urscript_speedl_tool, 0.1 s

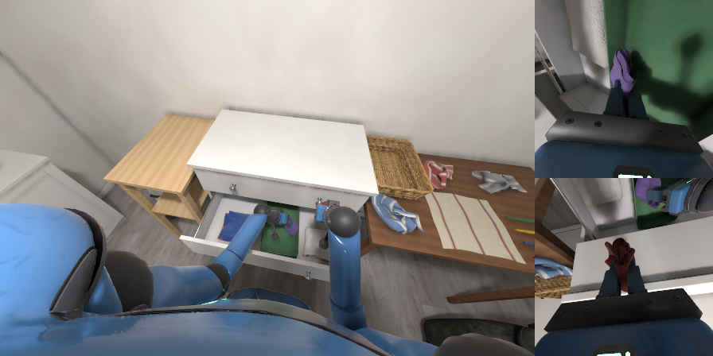R 214 596 314, 12 82 56, -98 0 20, 16. L 110 872 388, 59 80 12, -79 55 25, 12. Base. Head 11 52. Camera 959, 0 78 62, 100 0 0

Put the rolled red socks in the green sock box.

speedl(in_tool([0.000, 0.000, 0.000, 0.00, 0.00, 0.00]), a=5) # right
rq_move(231) # right
speedl(in_tool([-0.018, 0.028, 0.013, 0.08, 0.09, 0.02]), a=5) # left
rq_move(237) # left
set_base([0.000, 0.000, 0.00])
set_head([0.00, 0.00])
